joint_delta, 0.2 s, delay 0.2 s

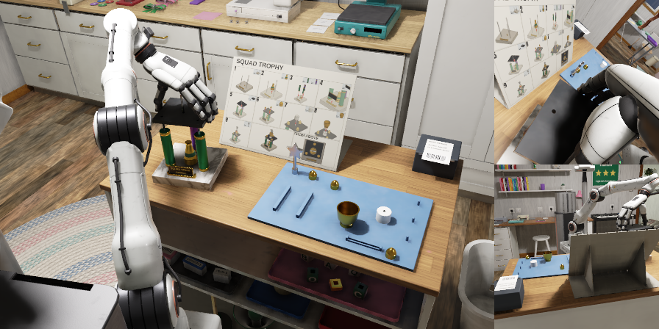R joints -22 34 51 -89 138 55, 673 97 991, 3 -2 -100, -5 -100 2, 136, tips 21 -24 171, 30 150 176, 6 148 178, -17 148 173, -40 141 149. Torso joints 308. Base. Camera -438 -347 1650, 78 19 -59, 20 -98 -5

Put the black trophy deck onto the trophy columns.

R501497511511487514500t499515503i499480506m500492501r500495501l500501500 B500500500
